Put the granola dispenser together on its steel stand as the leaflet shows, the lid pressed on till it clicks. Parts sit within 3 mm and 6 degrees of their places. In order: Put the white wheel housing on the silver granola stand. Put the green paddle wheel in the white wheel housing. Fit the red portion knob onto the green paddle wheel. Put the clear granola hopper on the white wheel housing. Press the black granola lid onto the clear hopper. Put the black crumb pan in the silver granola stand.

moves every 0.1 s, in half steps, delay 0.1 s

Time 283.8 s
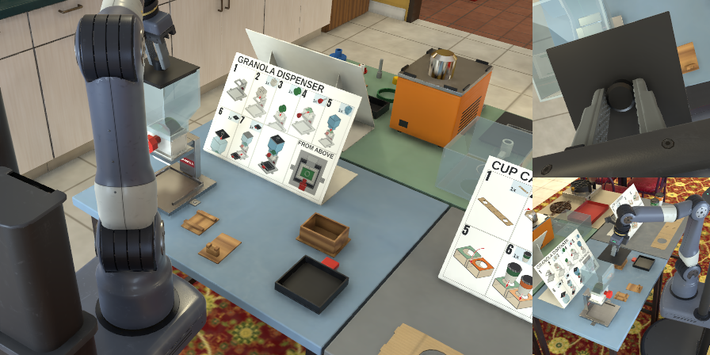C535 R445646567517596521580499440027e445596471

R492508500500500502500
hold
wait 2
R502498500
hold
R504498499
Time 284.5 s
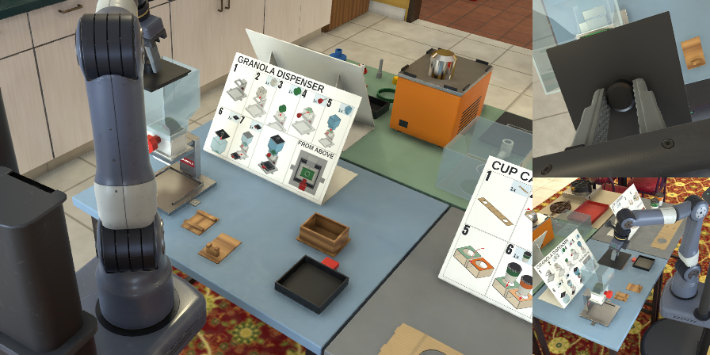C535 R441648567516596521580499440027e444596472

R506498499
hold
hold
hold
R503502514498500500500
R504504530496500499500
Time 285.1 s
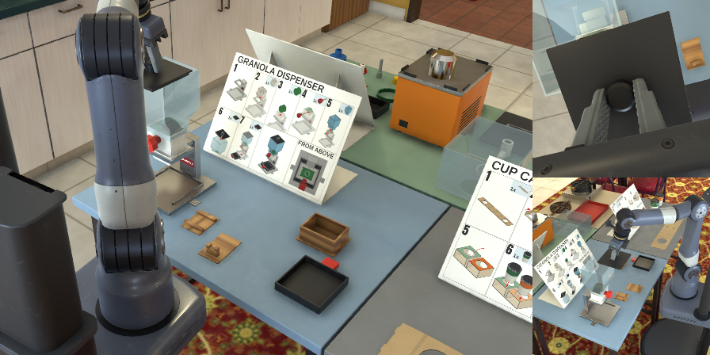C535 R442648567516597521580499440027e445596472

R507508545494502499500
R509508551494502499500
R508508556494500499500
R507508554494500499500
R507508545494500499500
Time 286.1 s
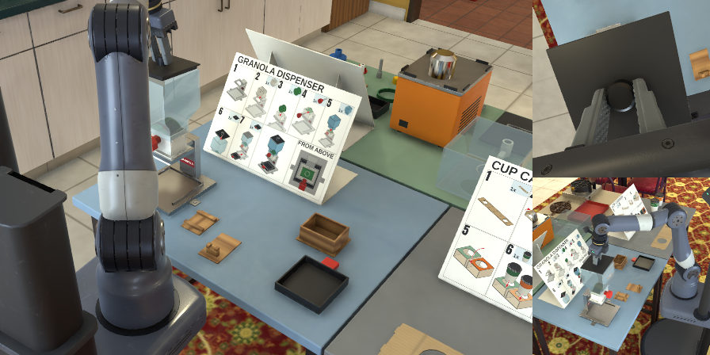C535 R444653588517598511579493439027e442601498

R499502506504500501500
R500502502506500501500
R502504498510500500500
R502506498511500502500
R501506494509500502500
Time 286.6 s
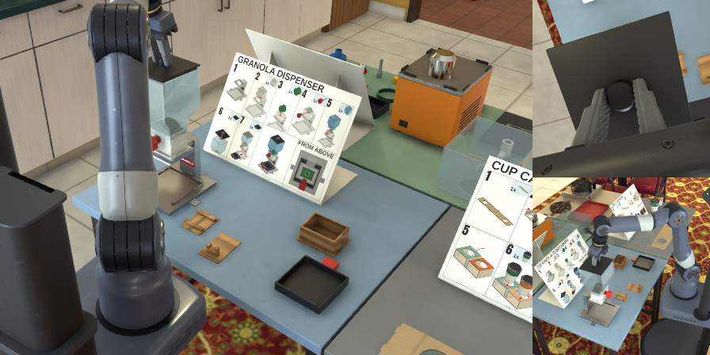C535 R444655590517597516579497439027e442601497

R503504493506500501500
R503504493
R501504494
hold
hold
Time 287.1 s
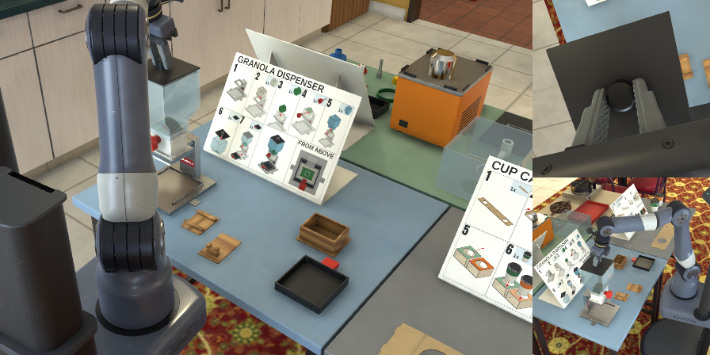C535 R444656589516597520579500439027e443599493

hold
R502504498
R502508498
R502512498
R502516498
R500520498
R500522498
hold
R502520498
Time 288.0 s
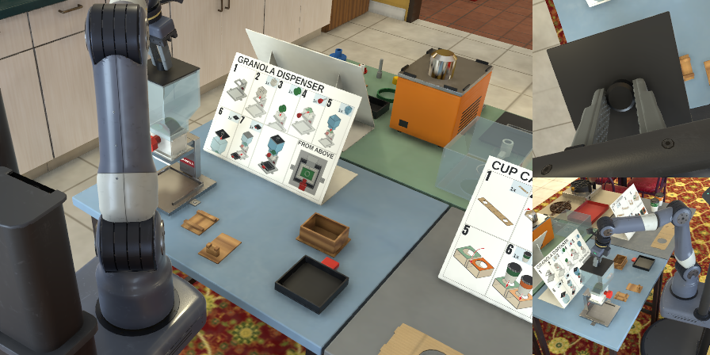C535 R444656589516596521579500439027e443599493

R502514498
R502510498
R502502498
R502496498
R501492496
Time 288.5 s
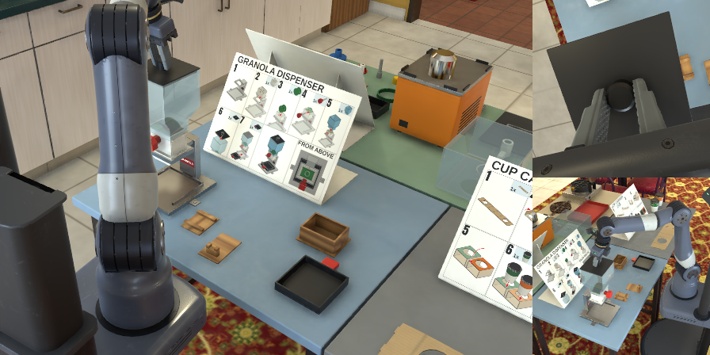C535 R444656589516596521579500439027e443600493

R500490498
hold
R502494498
hold
R501496496
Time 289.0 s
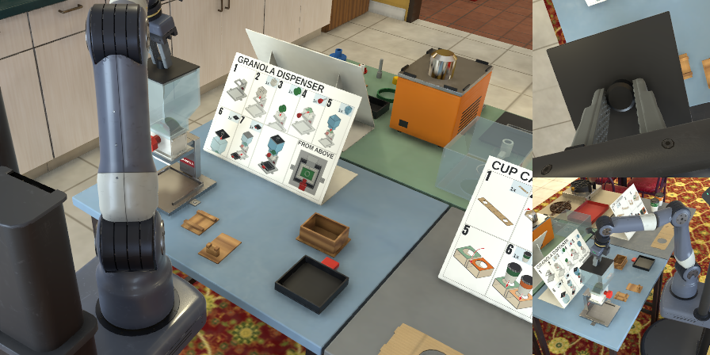C535 R444655589516597520579499439027e443600493

hold
hold
R502500498
R502504498
R502506498
R499506496
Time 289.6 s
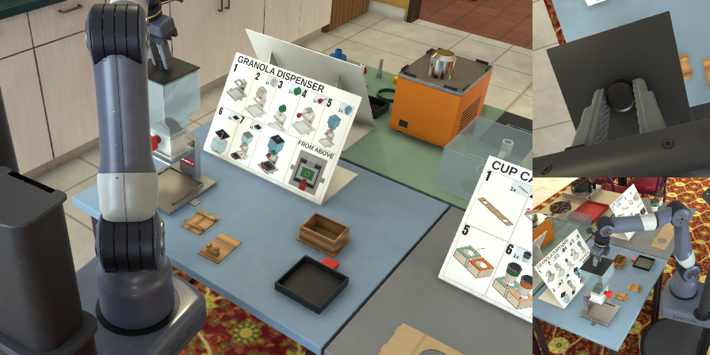C535 R444656589516597520579499439027e443600493

hold
R500504498
hold
hold
R502504498498500500522
R502502498
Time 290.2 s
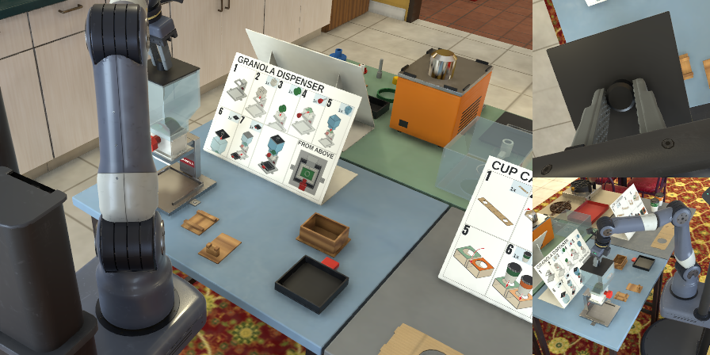C535 R444656589516596520579500439027e443599493

hold
hold
hold
hold
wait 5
R500490498
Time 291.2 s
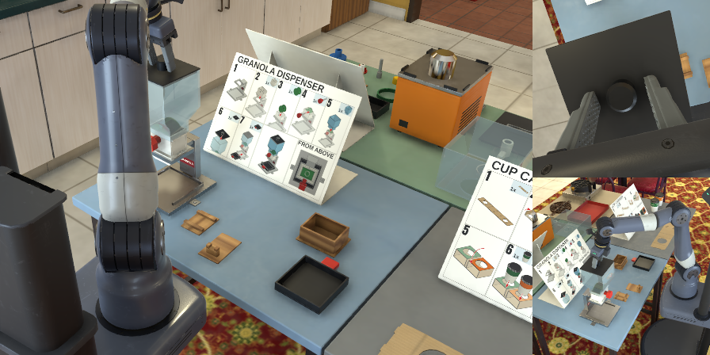C535 R444656589516597520579499439049e443600493

R501480496500502500500
R505466495500508500500
R509454494502516500500
R518452490502528500500
R529460484504538497513
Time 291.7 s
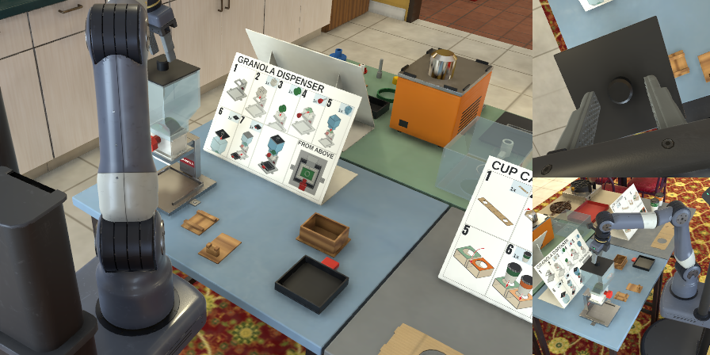C535 R445648588518597519573499432049e443600493

R542476477503546495500
R551490469503552495500
R558508463502552498500
R561520461501550496500
R567530457501552496500
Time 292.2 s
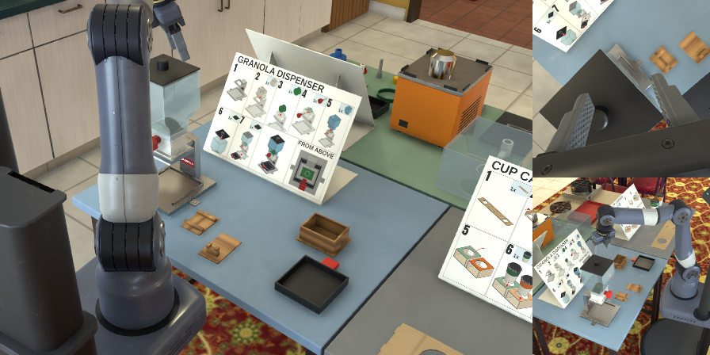C535 R458646580528596510536500407062e444599491

R568536455501550496500
R572542454501550496500
R574548452501552496500
R577554449499554494500
R576554451499550494500
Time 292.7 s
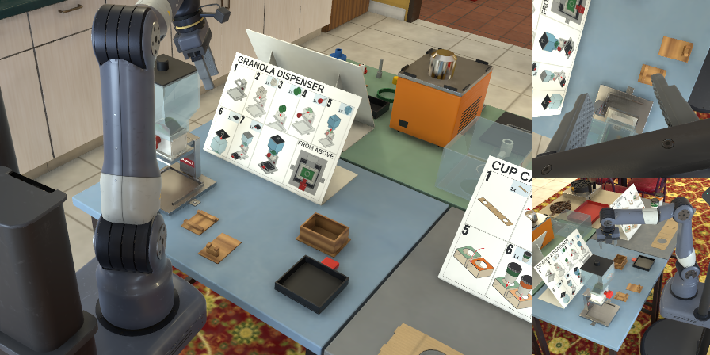C535 R477657569533594496488500401062e447598487

R575558450499550496500
R573558450499550496500
R575562450497550496500
R574562452497548496500
R571564450497548496500
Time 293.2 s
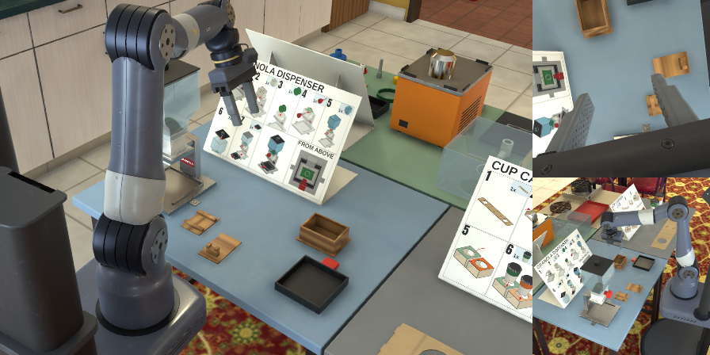C535 R497674556530593479444499417062e452599490

R573566450497550495500
R571566450497550495500
R570566453497550496500
R569568451498550498500
R570568453496550499500
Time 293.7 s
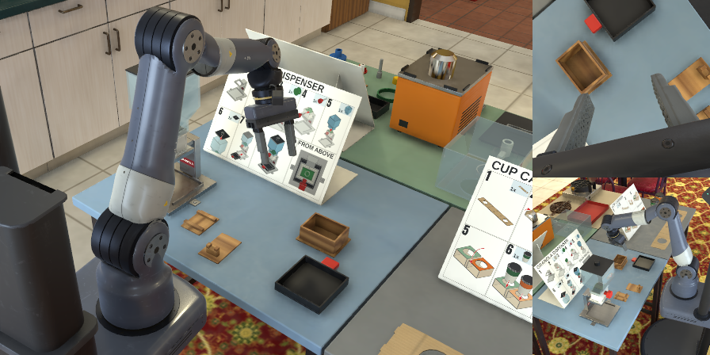C535 R516692543519591464412499452062e463603498

R570568453495552497500
R568570453495552497500
R564568456496550499500
R561566459496552499500
R557560461496552499500
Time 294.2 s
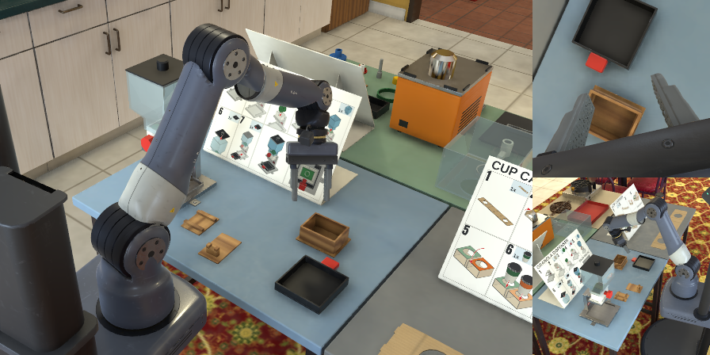C535 R535711531500589455400499499062e482613505

R552556465496550499500
R546552468496550499500
R539546473496550501500
R530536477496546501500
R521526485498540500500
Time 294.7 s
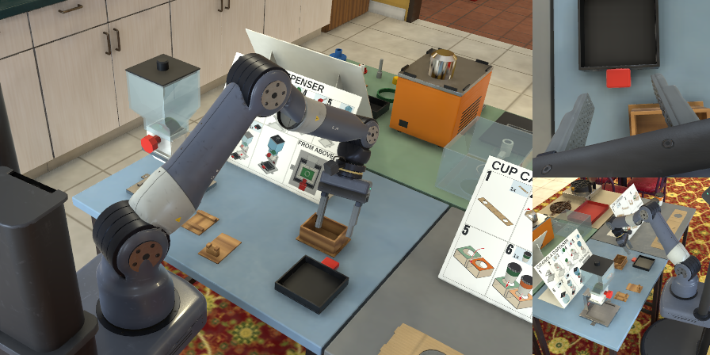C535 R547725522478587456411500545062e501627507

R511514492500528500500
R503506495498518500500
R500502498
R500500498
hold
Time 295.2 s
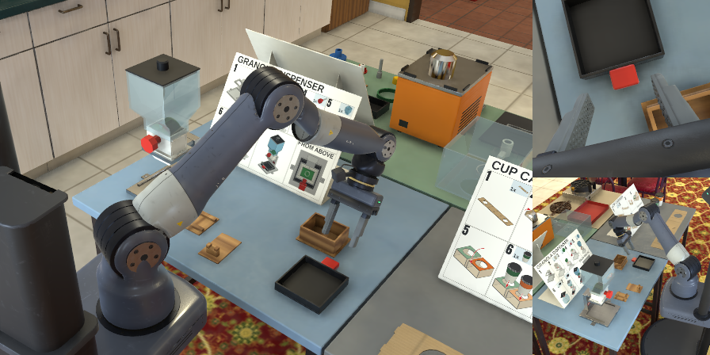C535 R550728521469586460421500561062e507633506

hold
hold
hold
R496498501
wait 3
R497506496
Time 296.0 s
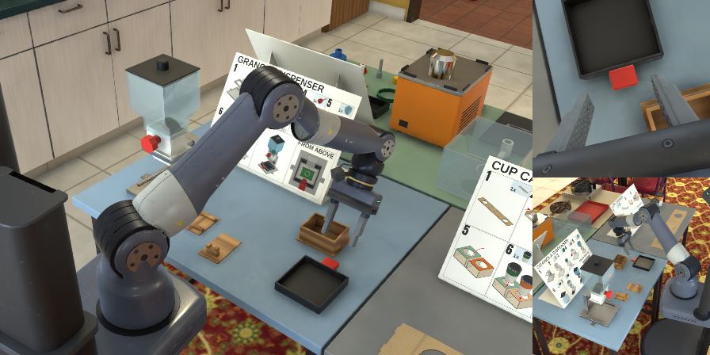C535 R549728521469586460421500561062e507632506

R496516493502502500500
R494530489
R489540486
R487546484
R486546482
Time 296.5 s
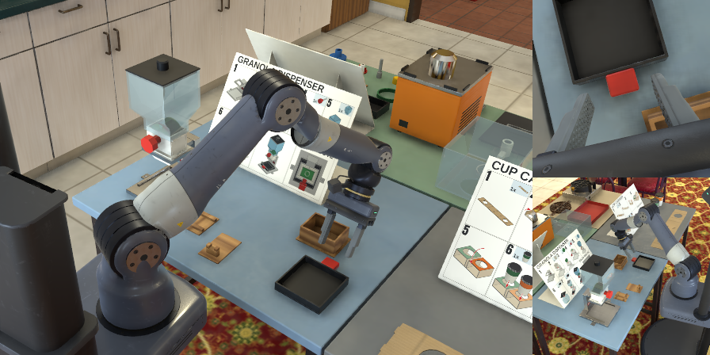C535 R548736519469587461421500562062e508634506

R488540484
R491530488500500500460
R492518491500500500460
R495508495500500500460
R497504496500500500460
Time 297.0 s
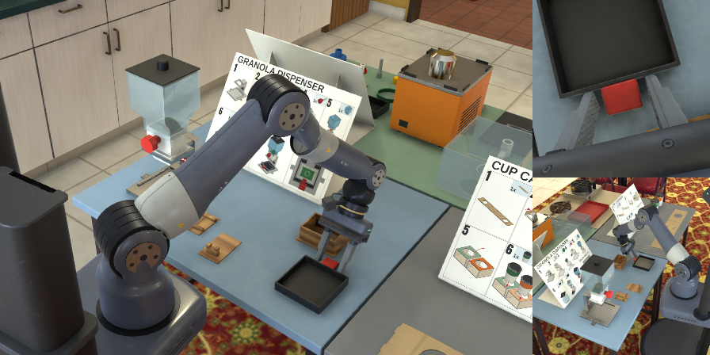C535 R545744516469587461421500562046e510637506

R500500498500500500460
R500500500500500500490
R498500500500500500490
R498500500502500498490
hold
hold
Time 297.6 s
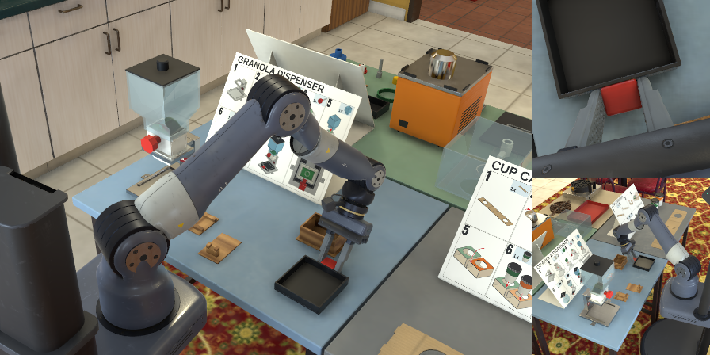C535 R545744516469587461421500562035e511637506

hold
R500490498
R498480498504496497500
R496462501507488496500
R493450504511478494500
R483446506514468491500
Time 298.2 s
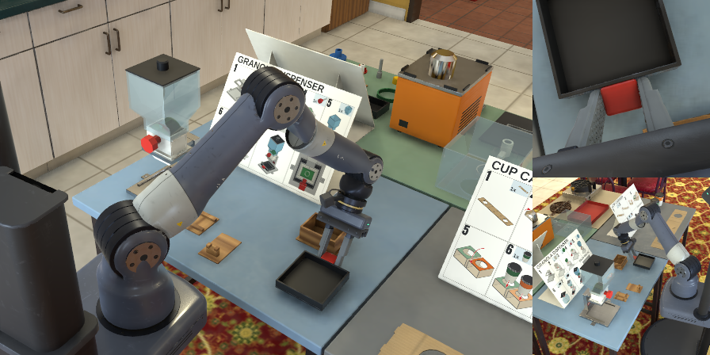C535 R545739516474589463418499557035e508632505

R471446508518460490500
R461452510519456492500
R452458514519452494500
R442466516518452498500
R436470517516452499500
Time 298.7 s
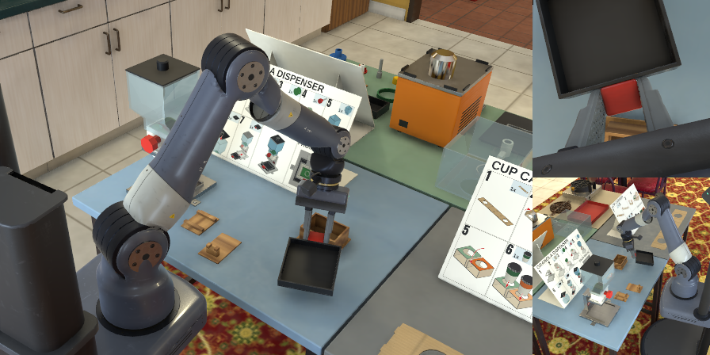C535 R535727519494596472402500520035e491615499

R428474519515450501500
R424478518513448501500
R418482519511448504500
R414484520511448504500
R412488520509448504500
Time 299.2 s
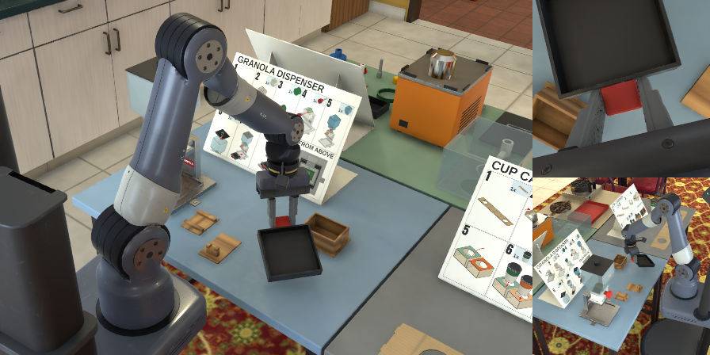C535 R515721525504599484404499472035e473604493

R412490520507448505500
R412492520505450505500
R414494520503450504500
R412496520500450502500
R412498520500450502500
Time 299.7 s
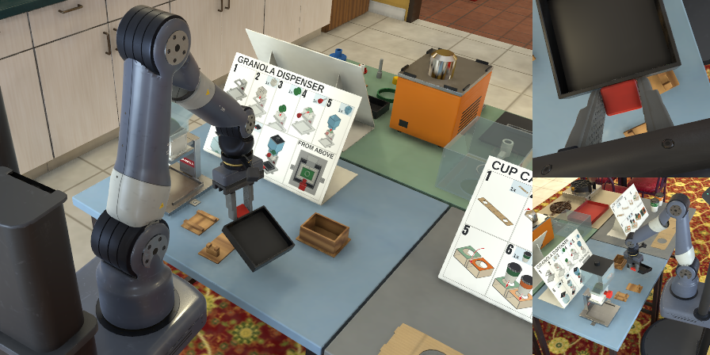C535 R491719530507599492429500430035e458599487

R414498518500450502500
R414500518500450500500
R414502520500450498500
R414502520497450496500
R414502520497448495500
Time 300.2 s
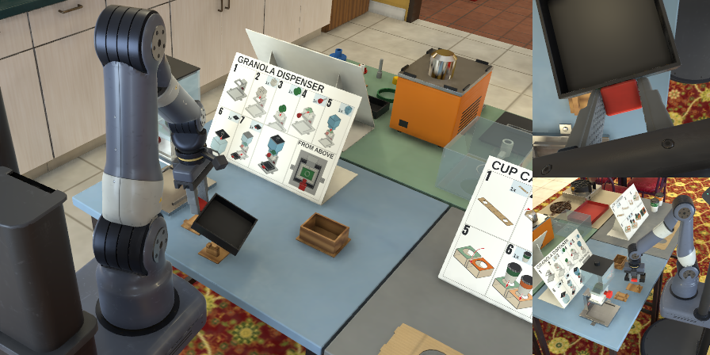C535 R468719536511599496469500405035e450597484

R414504520499446494500
R415504522500446492500
R417504522502448489500
R421504521501448487500
R427506521503450487500
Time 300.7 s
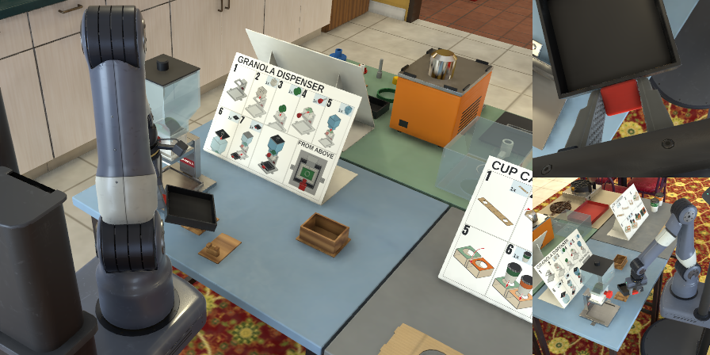C535 R445721541520598504518500402035e443598486

R435506520505452487500
R441504519507452486500
R444502518511452483500
R453502518513454483500
R464502514513456485500
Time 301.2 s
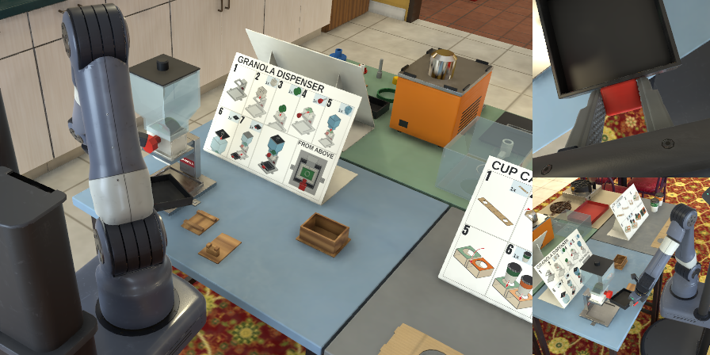C535 R428722547529593522560500420035e435599489

R475500509514462487500
R485498507512472489500
R493498504509484494500
R498500500504492497500
hold
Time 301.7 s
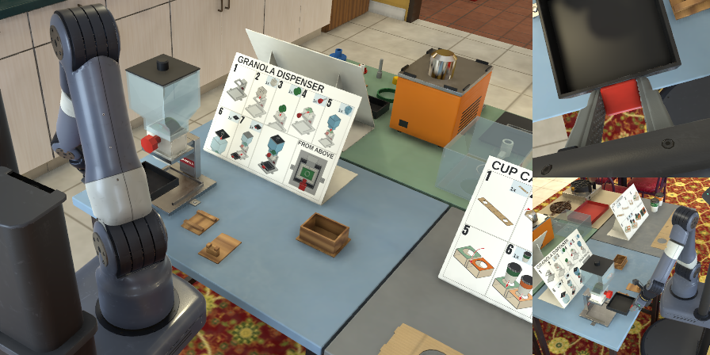C535 R422722549530587539579500438035e430600489

hold
R502498500502500500500
hold
R500504502
R499514506
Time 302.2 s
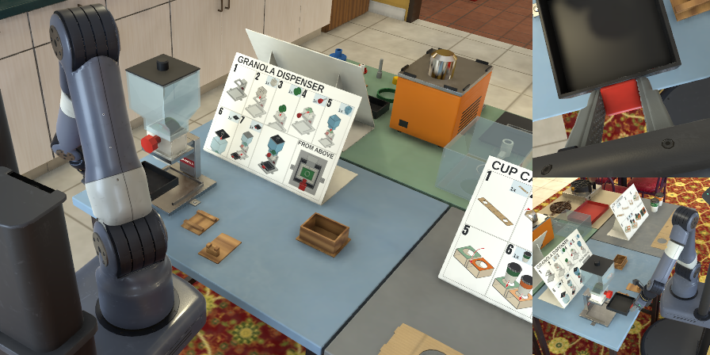C535 R422722549530587539579500439035e430600489

R497528515
R494544522502502500500
R492554528
R492552530
R503542532
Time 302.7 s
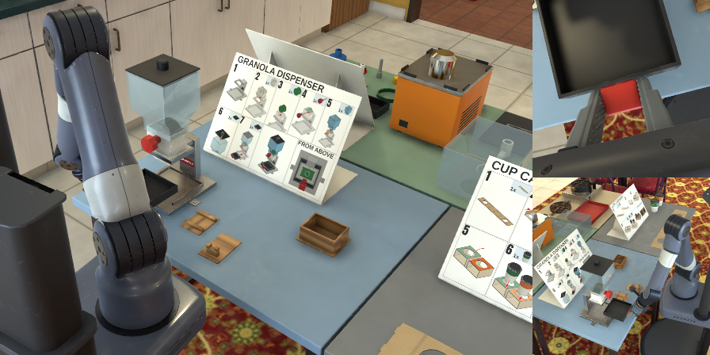C535 R421733555531587540579500438035e423605500

R516526536502500500500
R526514537
R529508541
R528504537
R525504532
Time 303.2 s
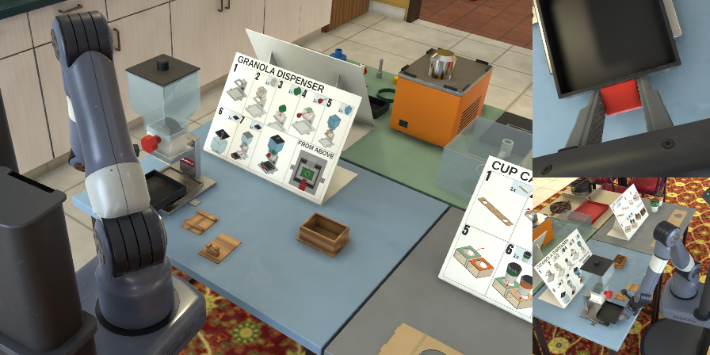C535 R426739565531586540579500438035e422611512

R522506526
R522506526
R521504522
R519502521
R516500517
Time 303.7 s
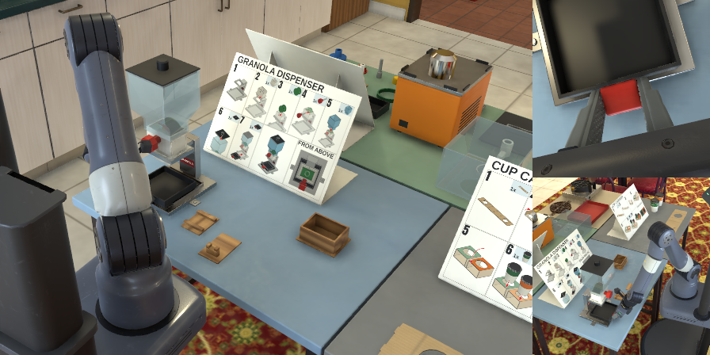C535 R431741573531586540579501438035e426613517

R516500517
R513498514
R510498510
R507498505
hold
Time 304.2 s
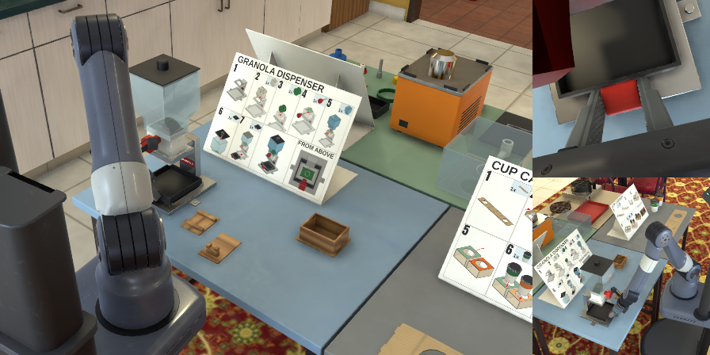C535 R434741576531586540579500438035e428614519

hold
R504500501500500500523
hold
hold
R502498502
hold
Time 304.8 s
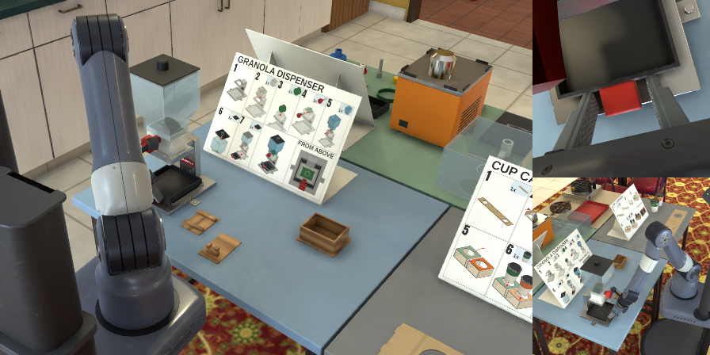C535 R435741576531587539579500438057e428614519

hold
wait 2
R497492496
R492484489
R483472477
R477460468502500498522
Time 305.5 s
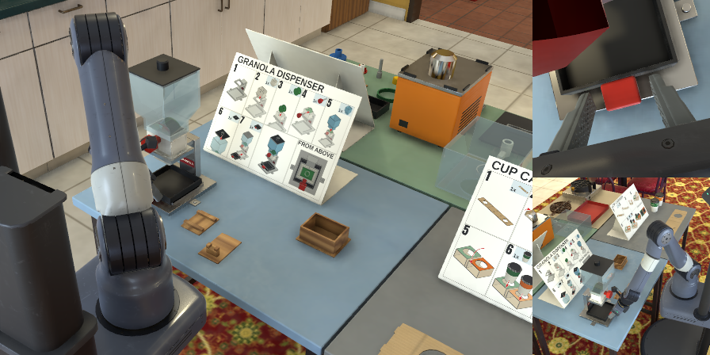C535 R433739575531586540578500438058e428613518

R477446466
R479438470500500500500
R482434473
R483436475
R488450482
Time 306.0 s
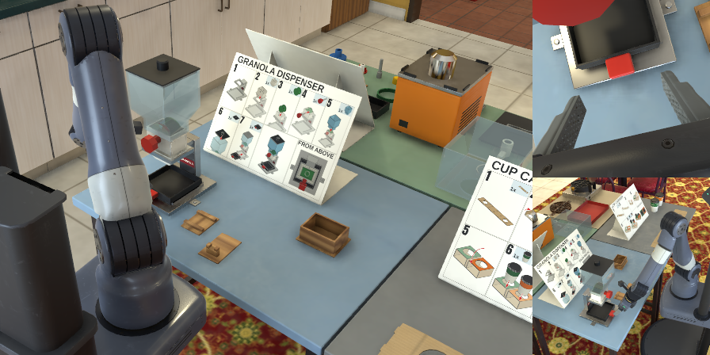C535 R427724567531586540579500438080e429604502

R493466487
R497484495
R500494498
hold
hold
hold
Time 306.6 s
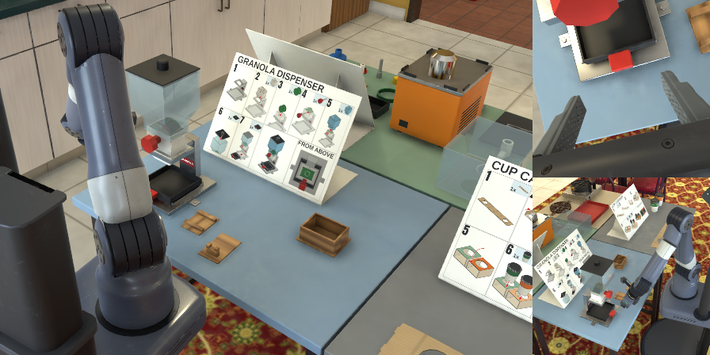C535 R425718565531586540579500438080e431601494

hold
hold
R504500501
hold
hold
R502498498
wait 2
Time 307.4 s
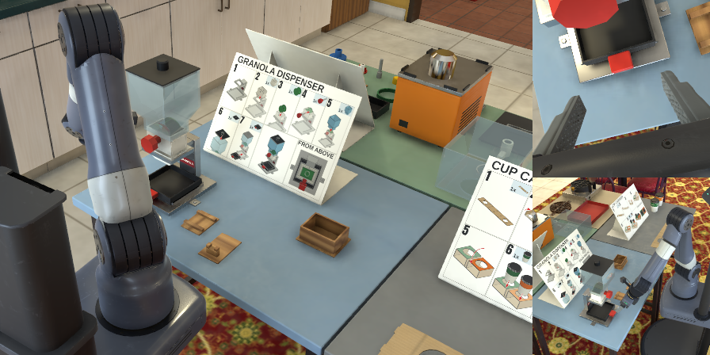C535 R426718565531586540579500438080e431601495

hold
hold
hold
hold
hold
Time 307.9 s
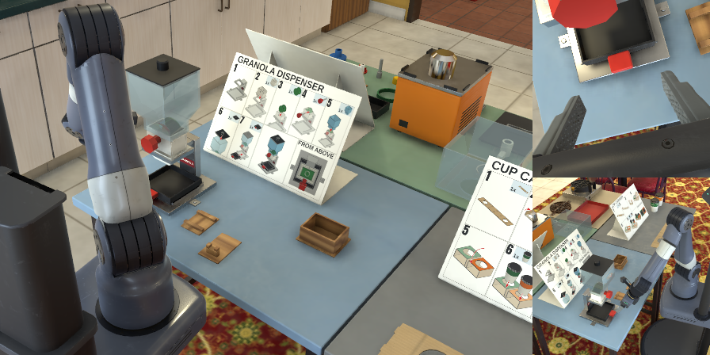C535 R426718565531586540579500438080e431601494

done
